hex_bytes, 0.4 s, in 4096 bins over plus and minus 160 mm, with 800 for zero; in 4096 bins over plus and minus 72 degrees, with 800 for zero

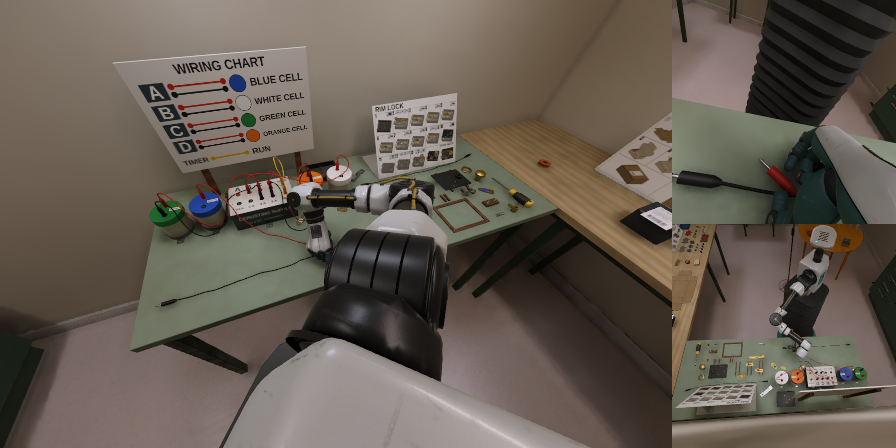R -12 661 411, 28 96 0, -1 0 -100, 13, tips 17 27 106, 18 65 107, 6 44 74, -10 40 66, -21 39 59. Base. Head -68 50. Camera 658, 0 77 64, 100 -1 0

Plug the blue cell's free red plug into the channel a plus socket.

800800800800800800E3F80681B80C8047E48128017F37FF8018037F48027FF80F800800800800800
